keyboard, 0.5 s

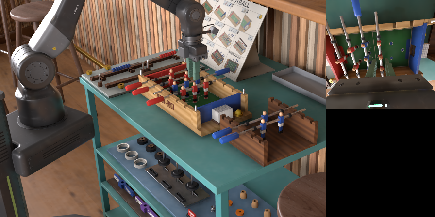R 54 770 1719, 0 100 0, 51 0 -86, 23. Base. Camera 897, -3 46 89, 100 7 0

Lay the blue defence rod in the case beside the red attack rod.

> d36 r3 s55 e34 z3
